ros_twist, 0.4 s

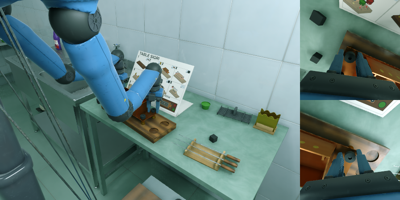R 535 -126 84, 0 0 -100, 37 -93 0, 35. L 587 156 84, 0 0 -100, 7 -100 0, 35. Base. Camera -246 -651 704, 70 49 -51, 57 -82 0

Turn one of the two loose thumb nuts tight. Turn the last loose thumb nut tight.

right_twist: {linear: {x: -0.003, y: 0.000, z: -0.002}, angular: {x: 0.00, y: 0.00, z: 0.08}}
right_gripper: {position: 0.035}
left_twist: {linear: {x: 0.002, y: 0.000, z: -0.001}, angular: {x: -0.01, y: -0.01, z: 0.07}}
left_gripper: {position: 0.041}
cmd_vel: {linear: {x: 0.000, y: 0.000}, angular: {z: 0.000}}
